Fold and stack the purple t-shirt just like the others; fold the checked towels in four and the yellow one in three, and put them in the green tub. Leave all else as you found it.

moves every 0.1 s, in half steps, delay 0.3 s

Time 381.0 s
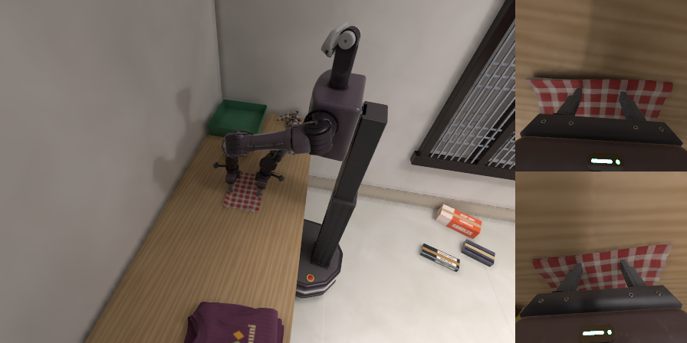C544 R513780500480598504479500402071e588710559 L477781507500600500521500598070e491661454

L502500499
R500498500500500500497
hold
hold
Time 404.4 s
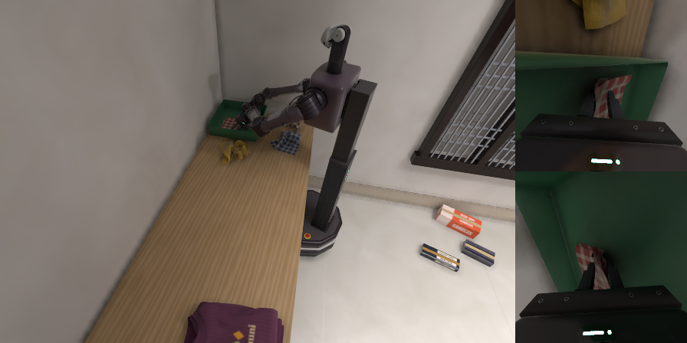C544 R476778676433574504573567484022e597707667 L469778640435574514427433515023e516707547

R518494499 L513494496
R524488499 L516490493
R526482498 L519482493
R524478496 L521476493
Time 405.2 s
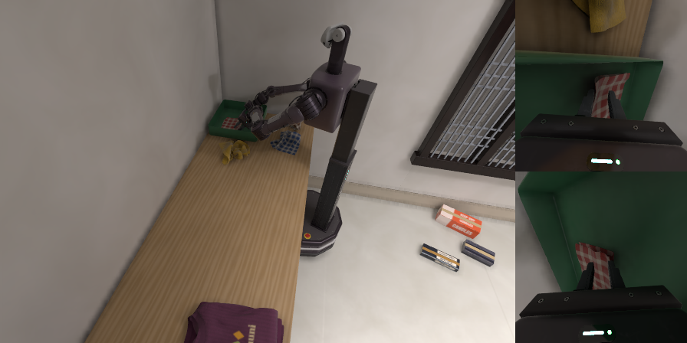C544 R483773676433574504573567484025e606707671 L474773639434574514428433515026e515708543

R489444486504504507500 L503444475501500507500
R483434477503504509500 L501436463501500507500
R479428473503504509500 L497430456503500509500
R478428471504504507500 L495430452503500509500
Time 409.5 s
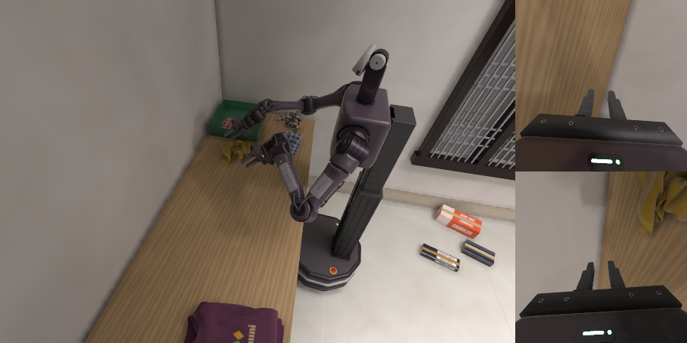C544 R468727542424564493564577506025e585701588 L495727489423564493436423494026e564713407

B491510508
R501500506500500500500
hold
R503498503
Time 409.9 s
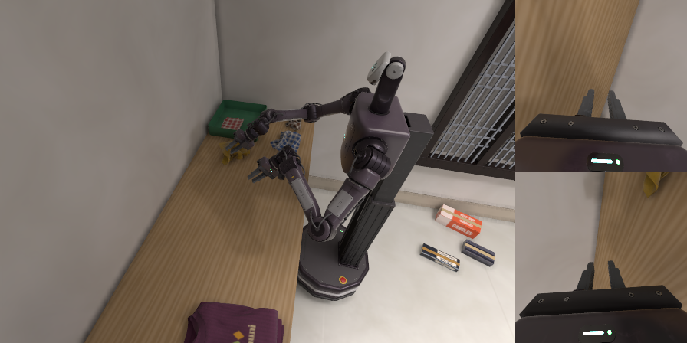C544 R472727520424564489564577510025e586701575 L502727469424564489437423490026e574713394

hold
hold
R505496496
hold
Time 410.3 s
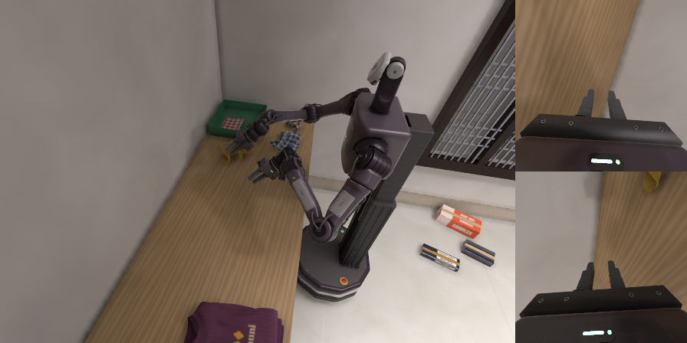C544 R472727521424564489564576509025e586701576 L502727470424564489437423491026e574713394

hold
hold
hold
R504496500 L504496498
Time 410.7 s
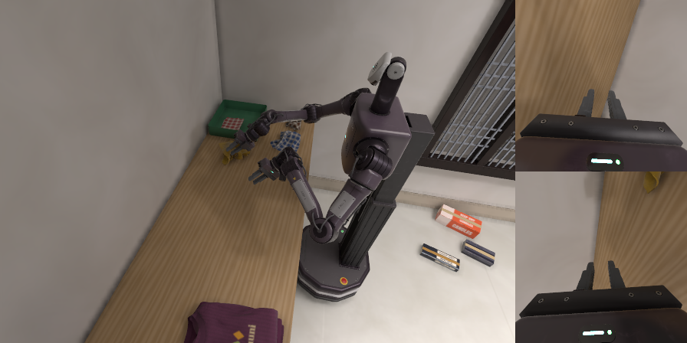C544 R472727520424564489564577510025e586701575 L503727469424564489437423490026e574713394

R504488500e497490497 L504488498e499490503
R502476499e497476497 L503476501e497476503
R502464499e497462497 L503464501e496464502
R503454501e497458497 L502456499e500462504
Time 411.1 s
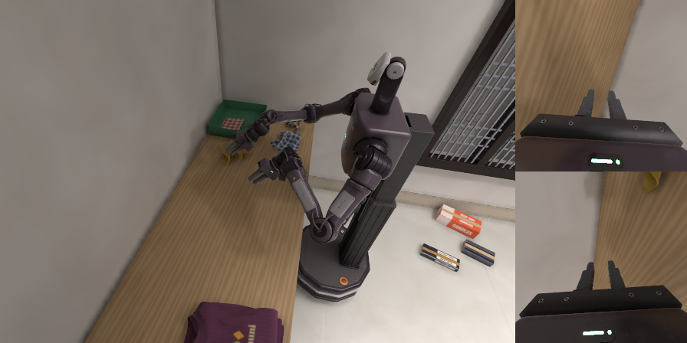C544 R472726521424564489564576510025e586701575 L503727469424564489437423490026e574712394

R503446501e494456496 L502446499e501464508
R504452498e494458496 L503450501e501464506
R502456499e497460497 L503458501e500462504
R502458499e497458497 L502460499e499460503
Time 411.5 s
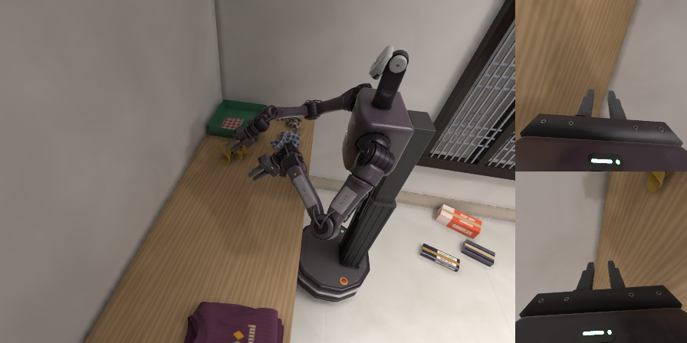C544 R472718521424564489564577510025e586692575 L502718469424564489437423490026e574705395

R503458501e497458497 L502460499e498458501
R503458501e497458499 L503460501e496458502
R503460501e497458497 L503458501e497460503
R502460499e497458497 L502458499e499460503
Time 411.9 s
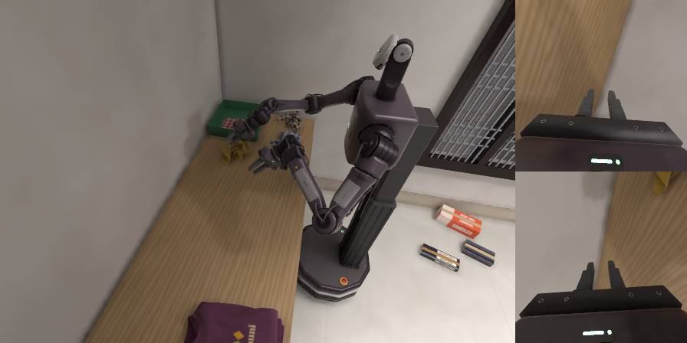C544 R472708521424564489564576510025e585683575 L502708469424564489437423490026e574696395

R504458498e497458497 L503458501e499460503
R504458498e497460497 L503460501e496460502
R503460501e497462497 L502462499e498460501
R503460501e497460497 L502460499e499462503
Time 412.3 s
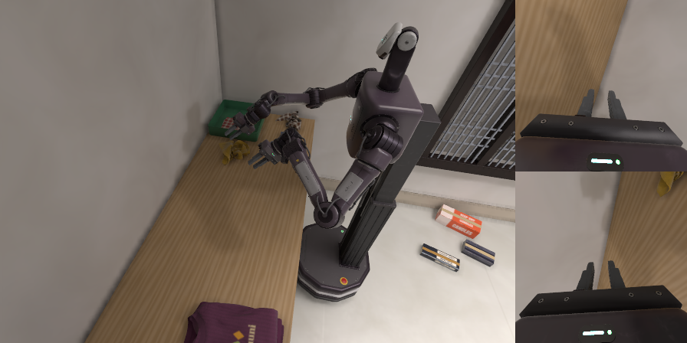C544 R472699521424564489564576510025e585674575 L502699469424564489437423490026e574687395

R503464501e499460498 L504464498e498460501
R503474501e499462498 L504474500e494454496
R504486500 L503486501e495472498
hold
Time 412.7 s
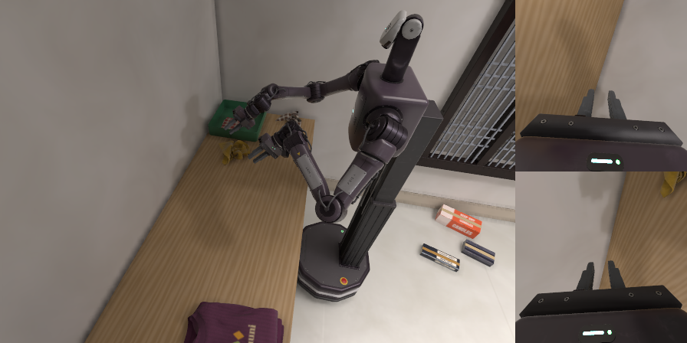C544 R472690521424564489564577510025e585665575 L502690469424564489437423490026e574678395

L502500499
hold
R502496499
hold
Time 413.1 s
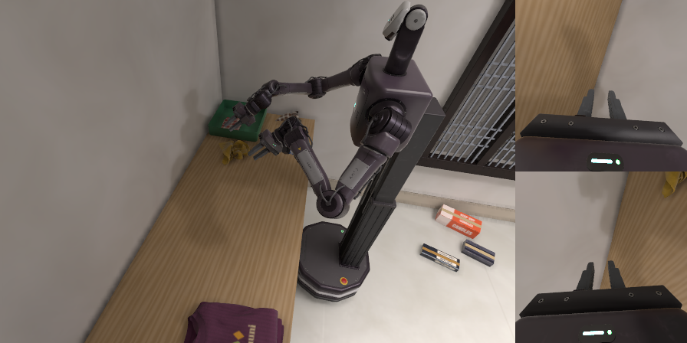C544 R472688521424564489564576510025e586663575 L502688469424564489437423490026e574674394

R508500503500502500500 L504498500502500499500
R515504509497506499500 L504502500504500500500
R528510520494512496500 L506506499508502499500
R542516532493518494503 L510510498512502497500
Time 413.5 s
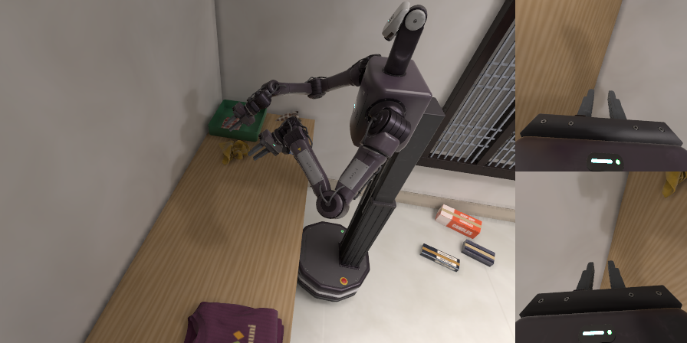C544 R472688521424564489564577510025e586663576 L502688469424564489437423490026e574674394

R552522541491524493500 L514514498516502497500
R561528546487528490500 L514514498521504498500
R564530547487530490500 L514516498521504498500
R562532547487530490500 L515518500521504498500
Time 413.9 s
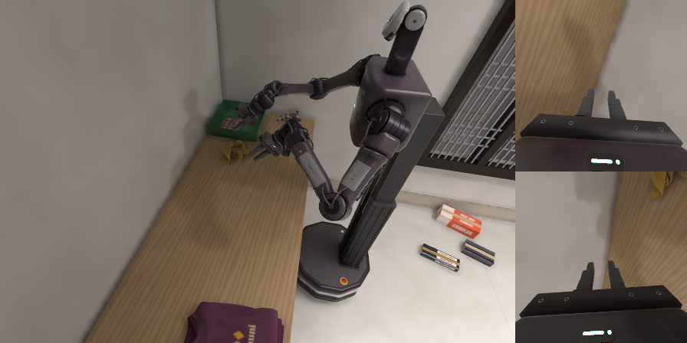C544 R479691526426566494567575499025e593667579 L504691469425566494435425485026e578675391

R561534546487530490500 L513520499520502496500
R561534546487530490504 L513520501522504495500
R561536546489530490500 L515518500523504497500
R560536544489530490500 L515518500521504498500
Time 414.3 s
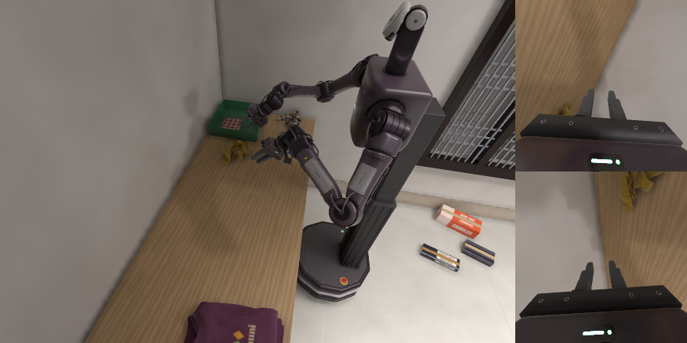C544 R493698536430572503569568476028e604672581 L506695468427568507433430475026e586676385

R559536542487530490500 L515520500520504496500
R559536540487532490503 L513520501520502496500
R559538540489530490500 L514518503520502496500
R559540540489530490500 L513518501521504498500
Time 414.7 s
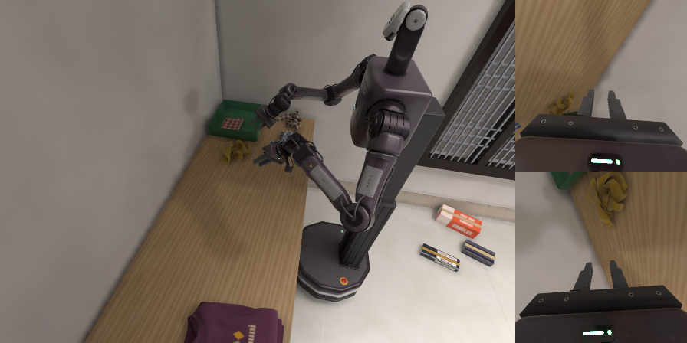C544 R506707546438577511566560454032e615678581 L509699469429568520430437466026e595675381

R556538539487530490500 L515518500523504497500
R555538537487530490503 L515518500522504495500
R557540536487530490500 L515520500520504496500
R557542536489530490500 L513520501521502498500
